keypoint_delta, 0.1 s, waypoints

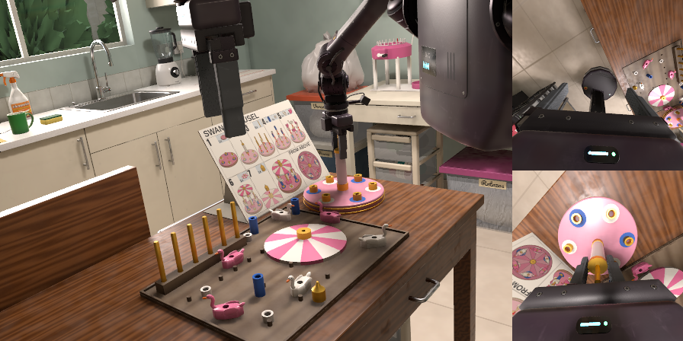R 192 440 1416, 0 100 0, 28 0 -96, 33. L -52 108 541, 0 100 0, -26 0 96, 110. Base. Camera 586, -4 31 95, 99 13 0

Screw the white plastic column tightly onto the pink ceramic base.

R499500499505500492500500508 L501500499500499501497500500 B500500500
